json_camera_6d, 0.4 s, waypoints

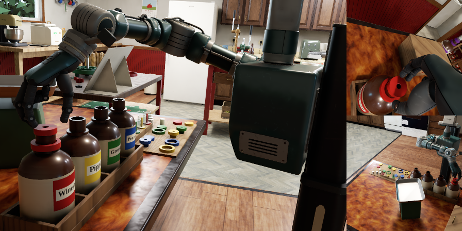R -255 6 653, -7 97 25, -78 10 -61, 48, tips 15 15 125, 24 78 126, 6 78 125, -10 42 64, -21 39 58. Base. Camera 1202, 7 -96 -25
{"arm": {"position": [-0.255, 0.006, 0.653], "rotation": [0.617, 0.236, -0.751, -0.784, 0.104, -0.612], "gripper": 0.048, "thumb": [0.015, 0.015, 0.125], "index": [0.024, 0.078, 0.126], "middle": [0.006, 0.078, 0.125], "ring": [-0.010, 0.042, 0.064], "little": [-0.021, 0.039, 0.058]}, "base": [0.000, 0.000, 0.000]}

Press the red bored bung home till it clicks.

{"arm": {"position": [-0.240, 0.009, 0.667], "rotation": [0.618, 0.233, -0.751, -0.784, 0.116, -0.609], "gripper": 0.048, "thumb": [0.015, 0.015, 0.124], "index": [0.024, 0.078, 0.126], "middle": [0.006, 0.078, 0.125], "ring": [-0.010, 0.042, 0.064], "little": [-0.021, 0.039, 0.059]}, "base": [0.000, 0.001, 0.000]}
